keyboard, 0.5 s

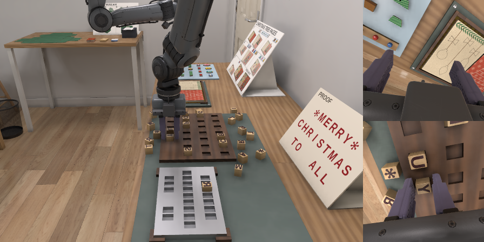R -39 428 805, 0 100 0, 100 0 2, 30. L 1 318 1421, 0 100 0, 36 0 -93, 94. Base. Camera 465, 0 43 90, 100 1 0

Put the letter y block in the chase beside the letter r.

R> r6 x18
